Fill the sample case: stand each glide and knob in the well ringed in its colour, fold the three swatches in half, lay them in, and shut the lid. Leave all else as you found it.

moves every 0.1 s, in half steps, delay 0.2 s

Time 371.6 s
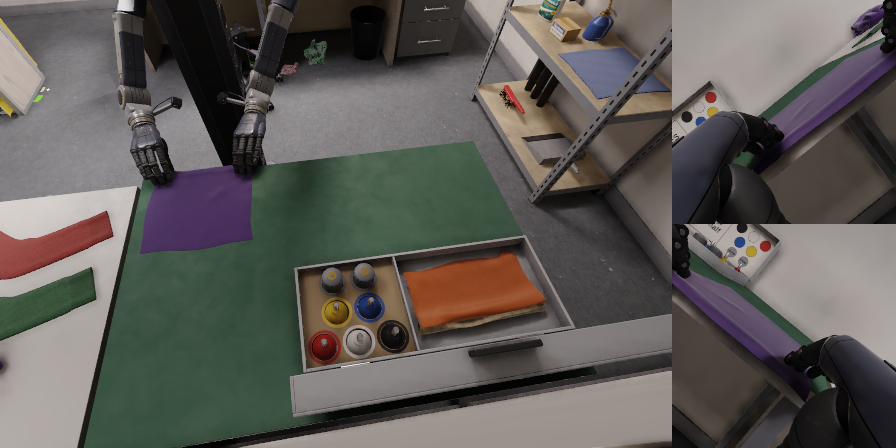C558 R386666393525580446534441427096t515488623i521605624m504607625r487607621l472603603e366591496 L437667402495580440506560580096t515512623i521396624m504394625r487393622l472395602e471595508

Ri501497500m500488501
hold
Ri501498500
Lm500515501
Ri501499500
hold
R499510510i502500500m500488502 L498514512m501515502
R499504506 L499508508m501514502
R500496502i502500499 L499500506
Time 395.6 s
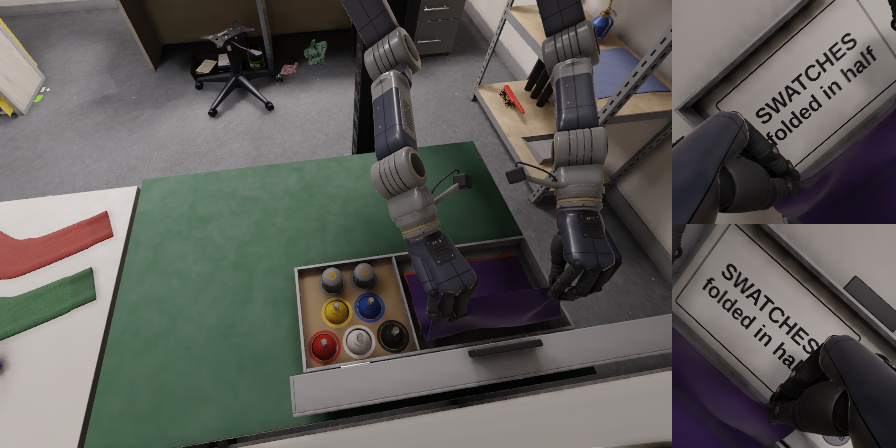C558 R547633291517590461537457418000t514540626i519553626m503551627r487547622l472549609e528597409 L593633299497590457505543590000t514458626i521449626m505449627r487453621l472451609e623598418

R496516518504500502500e505502507 L495516520504500501500
R496514518504500502500 L497514520504500501500
R495512520504500502500 L497512520504500499500
R495512520504500502500 L495514520504500499500
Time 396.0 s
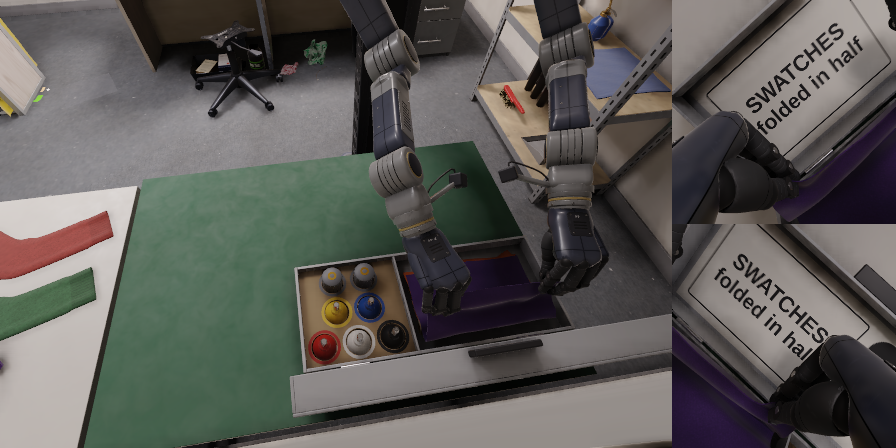C558 R546636295516592464538460417000t514540626i519553626m503551627r487547622l472549609e529598412 L592637302497591460506540591000t514458626i521449626m505449627r487453621l472451609e623600421

R496514518504500501500 L495514520504500499500
R496514518504500501500 L495512520504500501500
R496514518504500502500 L495512520504500501500
R495514520504500502500 L497514520504500499500
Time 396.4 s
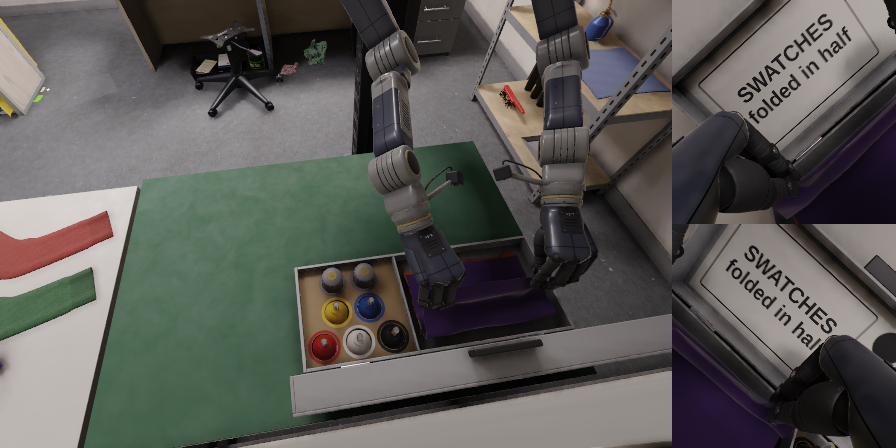C558 R546640299515593467538463415000t514540626i519553626m503551627r487547622l472549609e529601415 L591640307498593463506537593000t514458626i521449626m505449627r487453621l472451609e623603424

R495512520504500502500 L497514520504500499500e505500505
R496512518504500502500 L495514520504500501500
R496512518504500501500 L497512520504500501500
R495514520504500501500 L497514522504500499500
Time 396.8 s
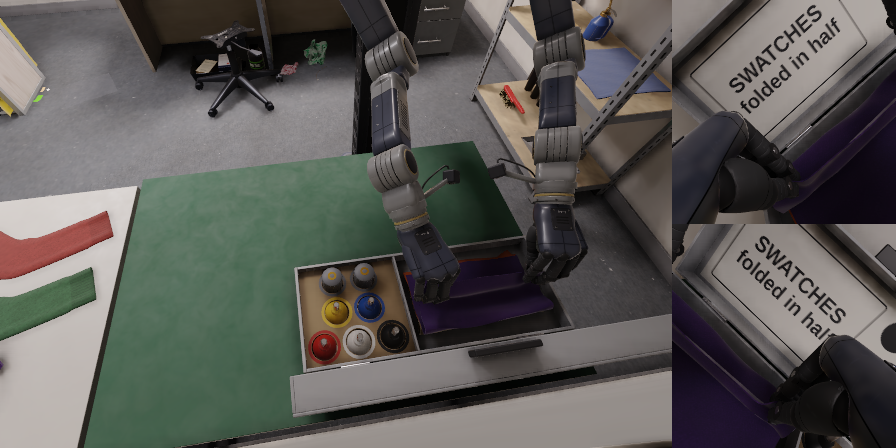C558 R545643302514594469539466414000t514540626i519553626m503551627r487547622l472549609e529602417 L590643310498594465506535594000t514458626i521449626m505449627r487453621l472451609e624604426

R497512520504500502500 L497512520504500499500
R498512518 L495512520504500499500
R496510516502500502500 L498510518504500499500
R496510516504500501500 L498508516
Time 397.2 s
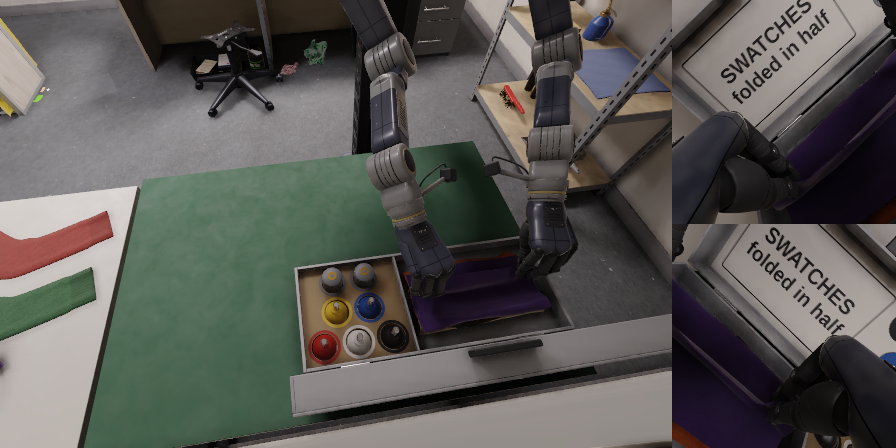C558 R545646307513595472539469413000t514540626i519553626m503551627r487547622l472549609e529604420 L590647315498595468506532595000t514458626i521449626m505449627r487453621l472451609e624606429

R496506512 L498506512502500500500
R497504508 L499504510
R497502506500500502500 L499502506502500500500
hold
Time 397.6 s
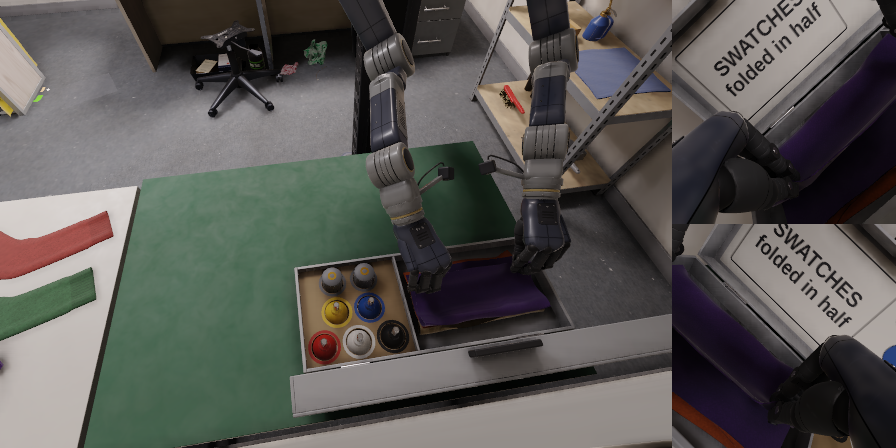C558 R544648309512596474539471413000t514540626i519553626m503551627r487547622l472549609e529605422 L589649318498595470506530595000t514458626i521449626m505449627r487453621l472451609e624607430

hold
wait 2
Rt503524491i501486495m501495496r500503500l500503501 Lt503479492i499511496m499506496r500496501l499497500
Rt502506496i502500499m501505498r500508500l499508501 Lt502496497i500496500m499495498r499488501l499489501
Rt501491498i501506499m500513500r499516500l501513501 Lt501511499i500488500m499484500r500485500l499481501
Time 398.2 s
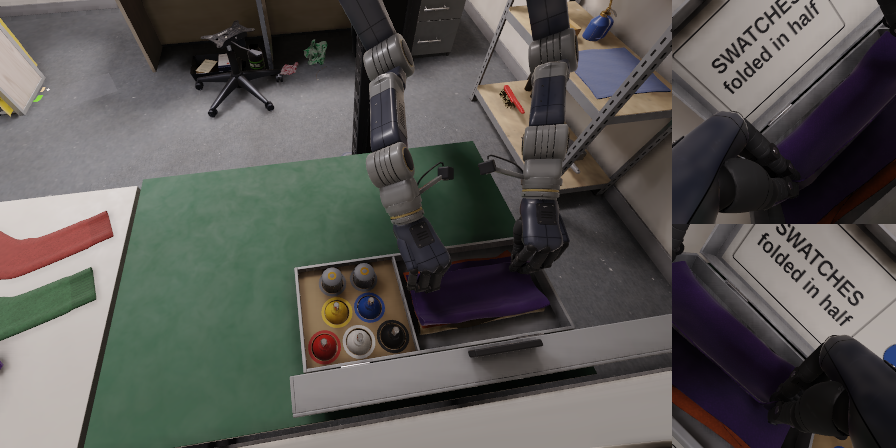C558 R544649310512596474540471413000t514540626i519553626m503551627r487547622l472549609e529606422 L589649318498596471506529596000t514458626i521449626m505449627r487453621l472451609e624607430

R500498502t500489498i500512500m500513499r500513500l500513500 Lt501515499i500491499m500486499l500486500
Rt500487499i500517500m500510500r501509500l500508499 Lt501516499i500486498m500491499r501491500
Rt500494500i501509500m500504500r501505500l500506499 Lt500507500i500492499l501497499
Ri500502499m500501500 Lt500501500i500496500r500497500
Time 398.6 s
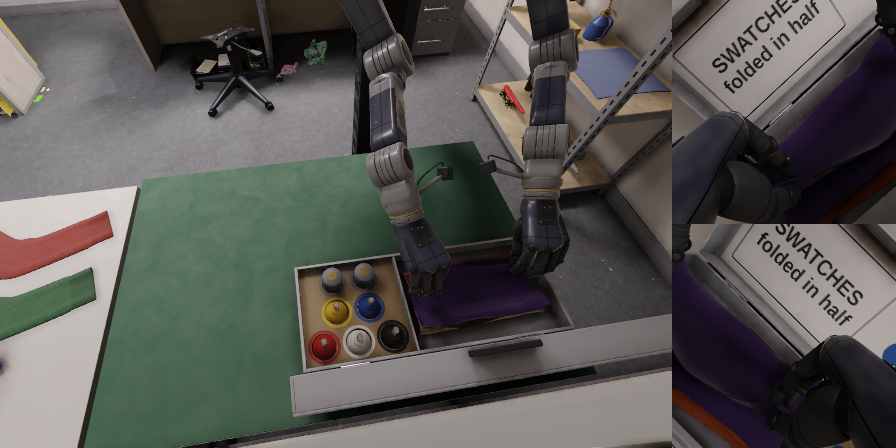C558 R544649309512596474540471413012t515534624i521558626m504563626r487561622l472562610e529606422 L590649318498596471506529596012t515466624i521441626m504436626r487439621l471435610e624607430

Ri500498499m500499500r500502500
Li500501500
hold
hold
hold
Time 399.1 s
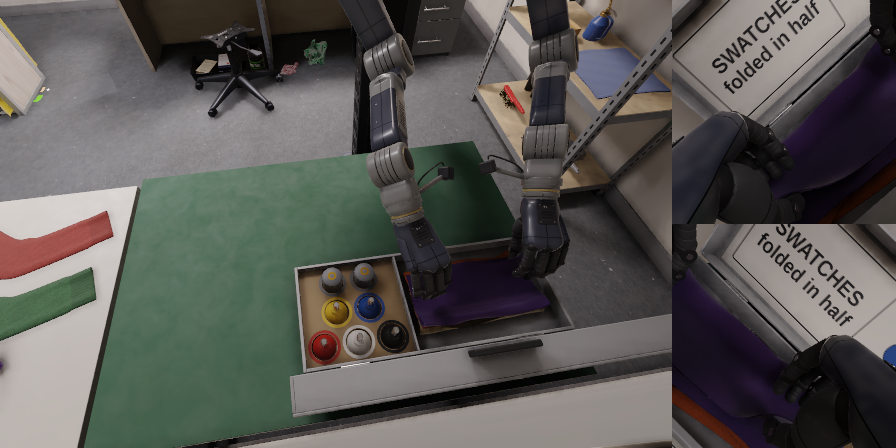C558 R544649310512596474540471413023t515527624i521566625m504566625r488566622l472568609e529606422 L589649318498596471506529596023t515472624i521434625m504434625r488434622l472432609e624607430

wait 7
R498498504504500501500 L498498504504502499500
R499500508508502503500 L497498506508502499500
R499500510512500504500 L497500508512500500500
R501500510513500506500 L497500510514500498500
R499500510513500506500 L497498510514500498500
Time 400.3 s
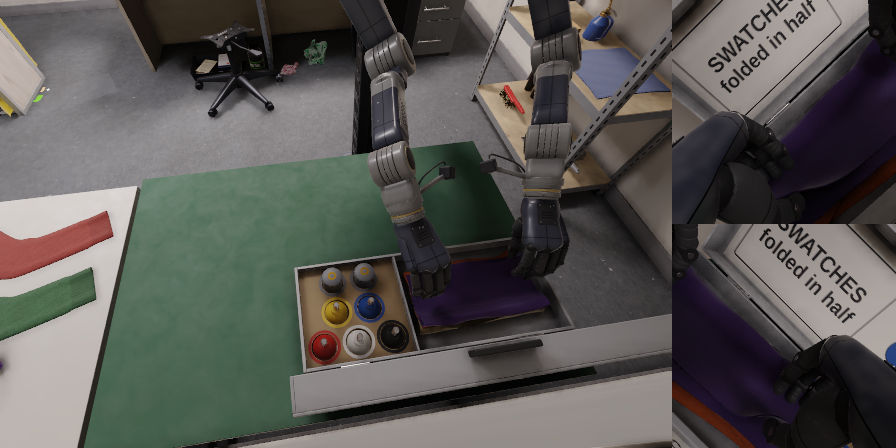C558 R544649311510597477540475412023t515527624i521566625m504566625r488566622l472568609e529605422 L589649319498597475507525597023t515472624i521434625m504434625r488434622l472432609e624606429

R498498514513500506500 L497496510516500498500
R496486514511500506500e513484490 L497486510512500500500
R498474514508500503500 L496474512508500499500
R498464516 L498464514502500500500
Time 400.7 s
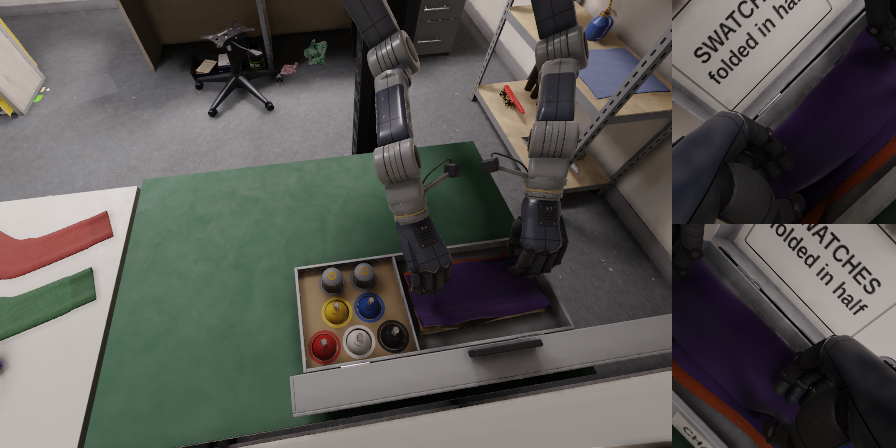C558 R544649313506599488541487410023t515527624i521566625m504566625r488566622l472568609e532602419 L589649321499599487507513599023t515472624i521434625m504434625r488434622l472432609e625603425

R496460518498500500500 L498460516496500499500
R495460520494500497500 L497460520494500499500
R495462524490500497500 L497462522492500501500e512506516
R497464526490500497500 L495464524490500501500e512508520
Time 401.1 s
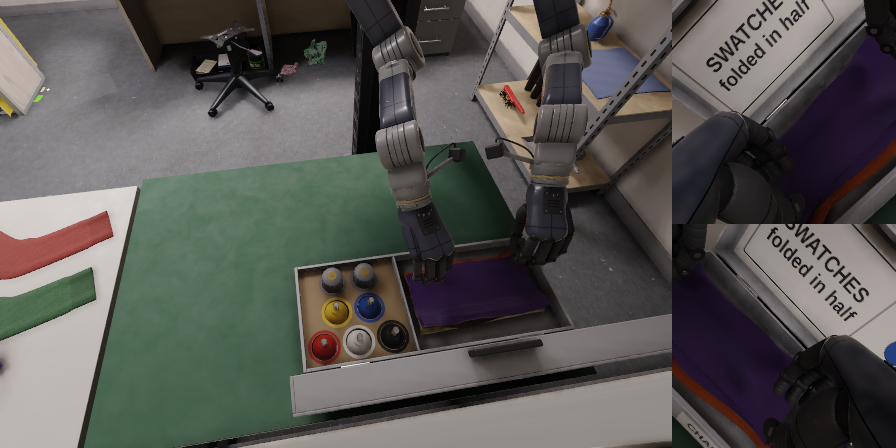C558 R543642316506599488540487409023t515527624i521566625m504566625r488566622l472568609e533602421 L588642324500599486507514599023t515472624i521434625m504434625r488434622l472432609e626603426

R495464526493500495500 L494466528490500501500
R495470524493500495500 L497468526492500501500
R495476522494500497500 L495474524494500501500
R496482518496500498500 L496482518496500499500
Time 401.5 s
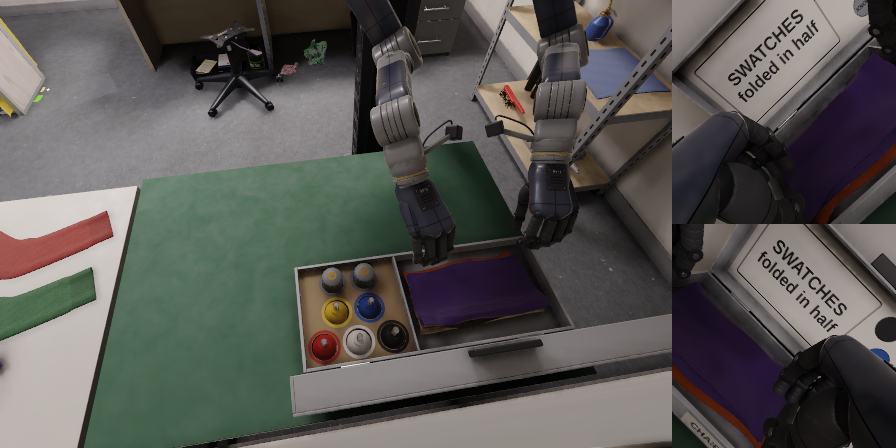C558 R542634321509598481540480411023t515527624i521566625m504566625r488566622l472568609e534605427 L588634328499598479507521598023t515472624i521434625m504434625r488434622l472432609e628605431

R496486514496500498500 L498488514496500499500
hold
R498498504 L498496504
hold
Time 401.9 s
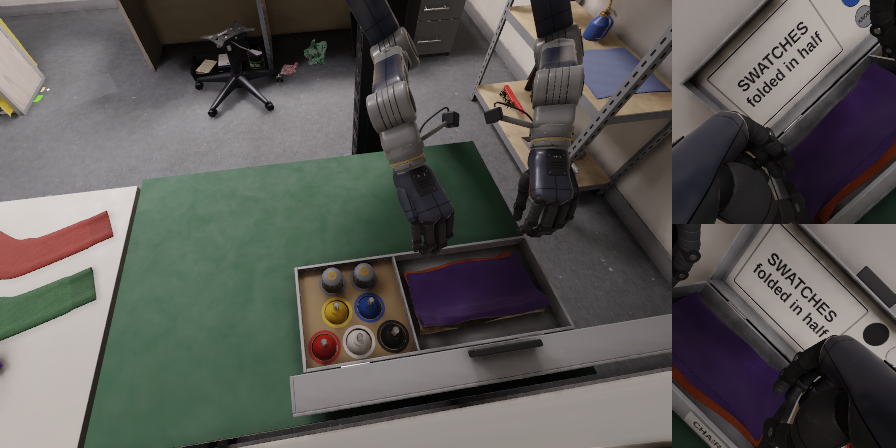C558 R542630324510597478539476411023t515527624i521566625m504566625r488566622l472568609e533607431 L588631332499597476506524597023t515472624i521434625m504434625r488434622l472432609e629608435

hold
hold
hold
L498498502
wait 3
R499484496498502500500t500494500i500506500m500507500r500507500l500507500 L500498512
R499468490498504500500e516482486 L505498523
R502452484498506500500i500505500r500505500e521474479 L510498534498500500500
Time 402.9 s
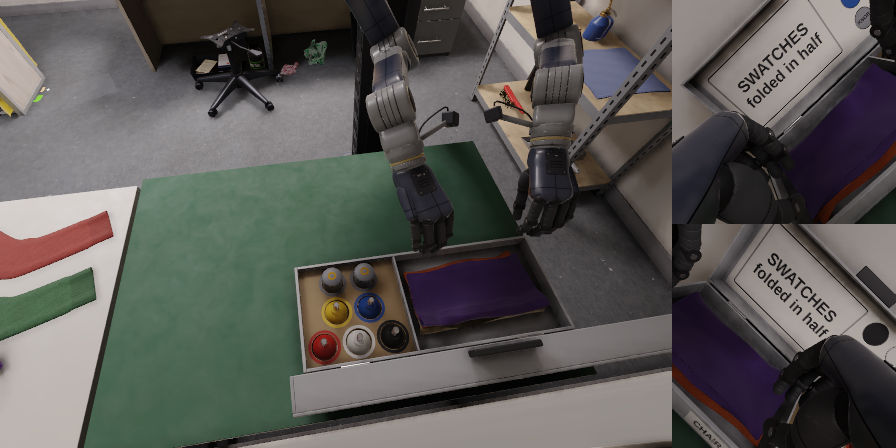C558 R542630324510597478539476411024t515527624i521566625m504566625r488567622l472568609e533607431 L587630332499597476506524597023t515472624i521434625m504434625r488434622l472432609e629608436

R503444476496506499500e522470473 L511496542496500499500
R504442472496508499500 L512496544
R504446470496508498500 L511496542498500500500
R504448466494508497500 L511496542498500502500
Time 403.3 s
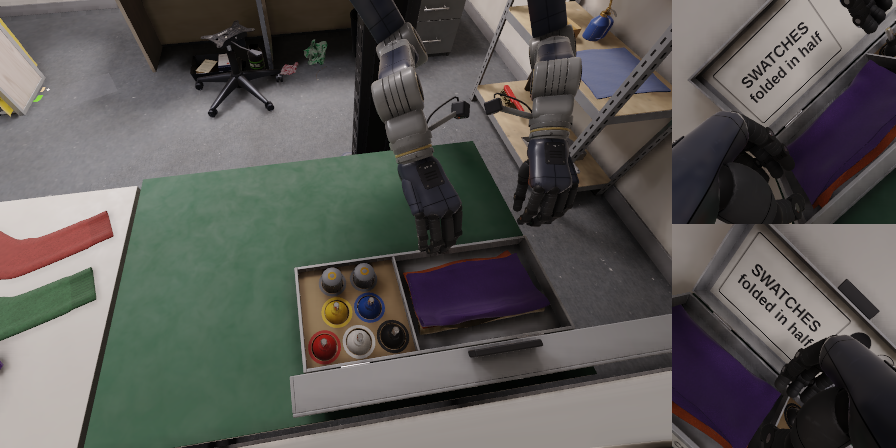C558 R543620319509596475535474410036t515522624i521572625m504572625r488573622l472575609e538601426 L589630339499597474507526596023t515472624i521434625m504434625r488434622l472432609e628613444

R503450464494508499500 L511496542498500502500e492516545
R505452464496508499500 L511496540496500499500e490514543
R505456462496508499500 L509496539
R505458460494506499500 L509496539498500500500
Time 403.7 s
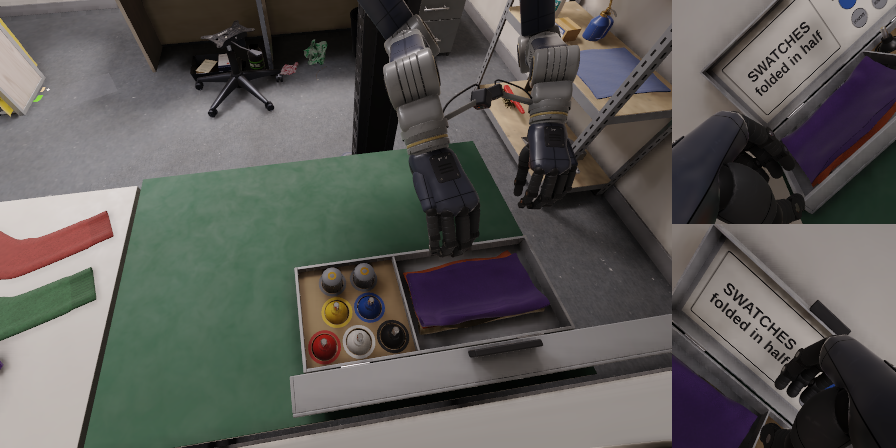C558 R544609311509596472529471409036t515522624i521572625m504572625r488573622l472575609e541594419 L592629348498596472506528596023t515472624i521434625m504434625r488434622l472432609e626617455

R504460456494506497500 L509498538
R504460452494506497500 L509498538498500500500
R504460450494506499500 L509496538
R505464448494506499500e495458463 L509496536498500500500
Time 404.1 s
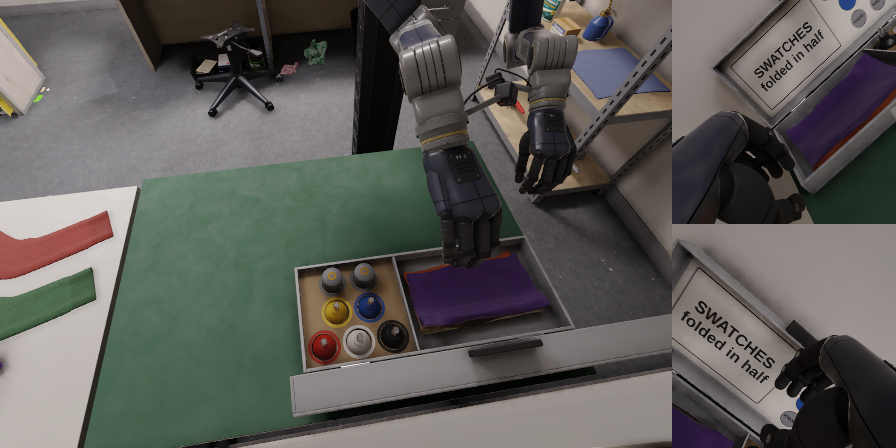C558 R545600302508595469525468409036t515522624i521572625m504573625r488573622l472575609e541586411 L594629356498595470506530595023t515472624i521434625m504434625r488434622l472432609e619621465

R507470446494506499500e493458463 L508498535e449510538
R507480446494506497500 L508498533498500500500e463506534
R507490446494506497500 L508496529498500500500e500498530
R507498444494504499500 L509496527498500500500e535490529
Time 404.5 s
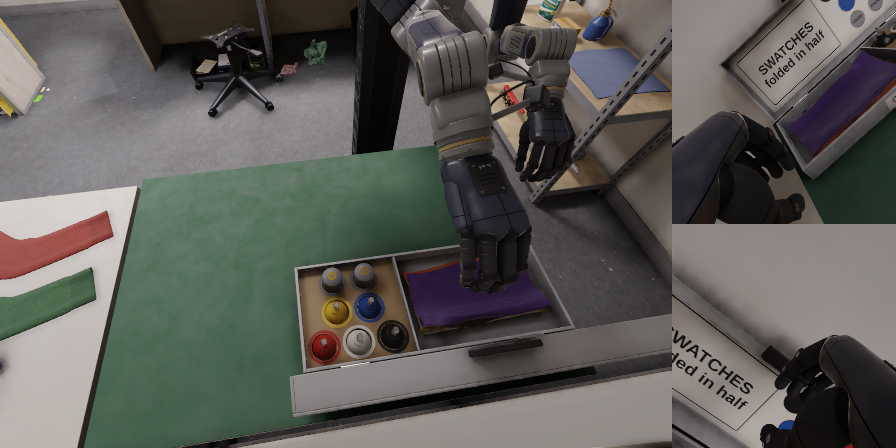C558 R547594291507594466521465409036t515522624i521572625m504573625r488573622l472575609e540579405 L596628362498595468506532595023t515472624i521434625m504434625r488434622l472432609e610623472

R509500445496504499500 L508498529e545486530
R506506450496504499500 L507500527e541486525
R505508458 L503500521498500500500e536486519
R502508468 L500500514e531488512
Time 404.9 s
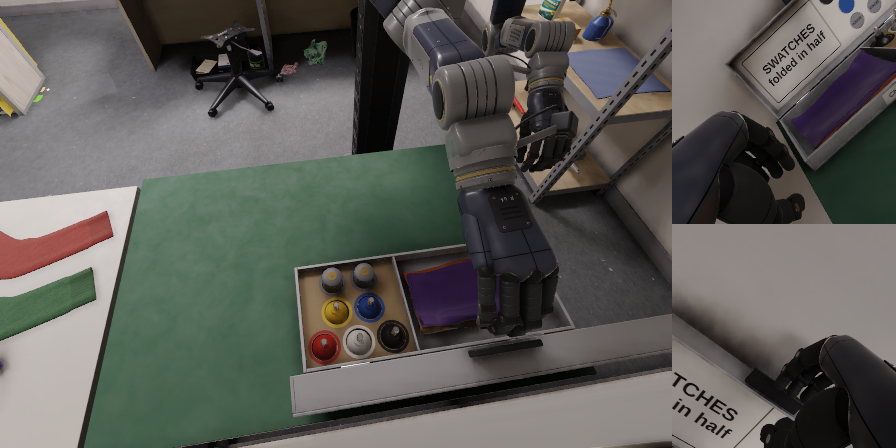C558 R548593278507593463517462409036t515522624i521572625m504573625r488573622l472575609e534572397 L598627368498594467506533594023t515472624i521434625m504434625r488434622l472432609e615621479

R501506478496500498500 L501498510e524492505
L499498508e514496500
Le504500499
R499498504500500500500
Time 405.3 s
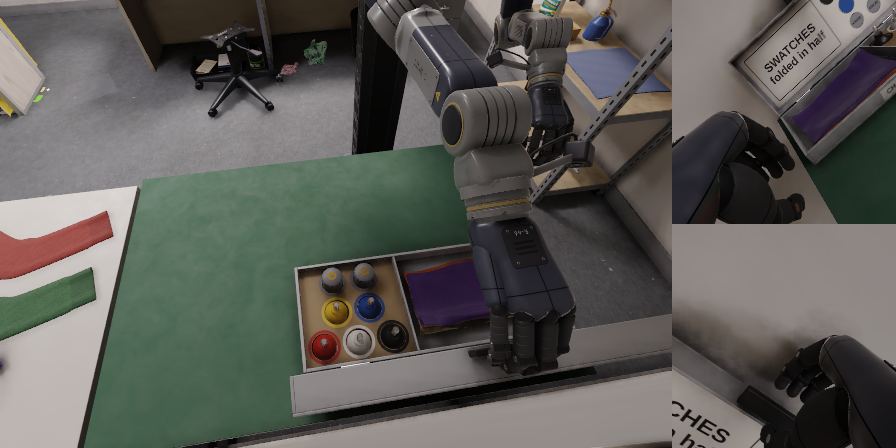C558 R550595270507592461516460410036t515522624i521572625m504573625r488573622l472575609e526566390 L599627371498594466506534594023t515472624i521434625m504434625r488434622l472432609e623618483

hold
hold
hold
hold
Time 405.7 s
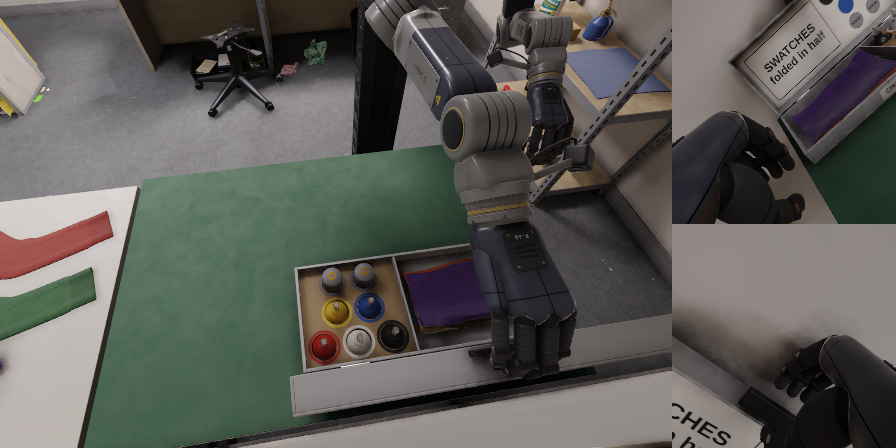C558 R550595270507592461516460410036t515522624i521572625m504573625r488573622l472575609e526565390 L599627371498594466506534594023t515472624i521434625m504434625r488434622l472432609e623618483

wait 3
R495500505
R495506505
R498510504
R498510504
R497510506
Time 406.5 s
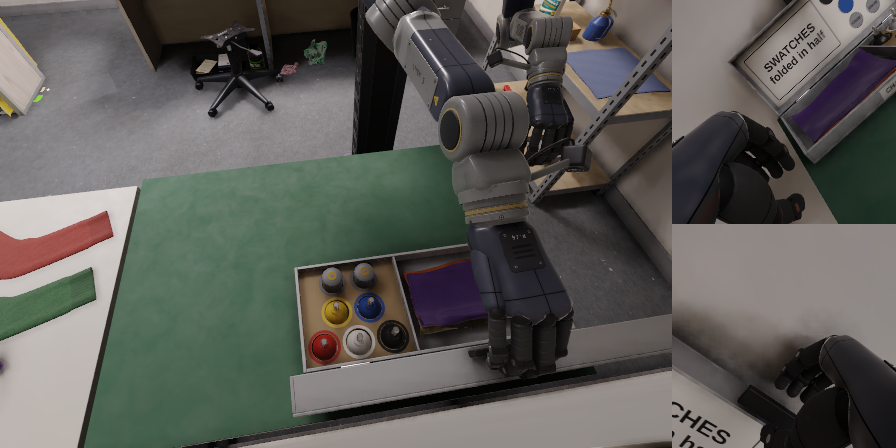C558 R549595270507592461516460410036t515522624i521572625m504573625r488573622l472575609e526566390 L599627371498594466506534594023t515472624i521434625m504434625r488434622l472432609e623618483

R497510506
R497510506500502500500
R497508508
R497508508
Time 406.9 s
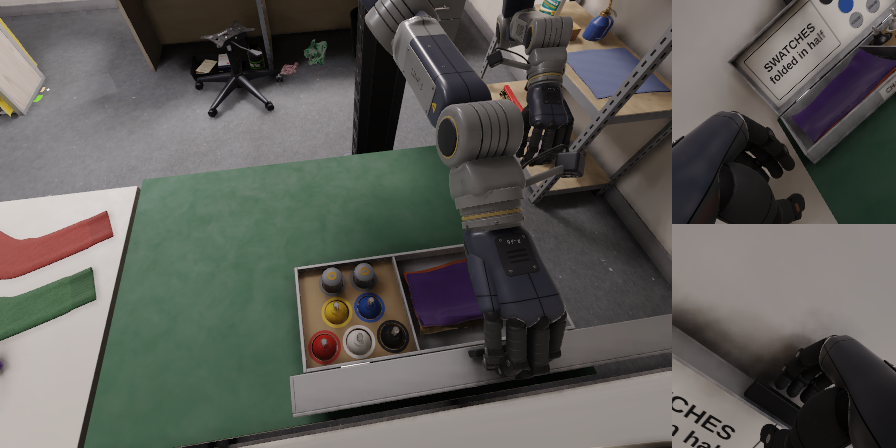C558 R549598270507592461516460410036t515522624i521572625m504573625r488573622l472575609e526568390 L599627371498594466506534594023t515472624i521434625m504434625r488434622l472432609e623618483

R497506510
R496502512502500500500
R496500514
R494500515502500500500
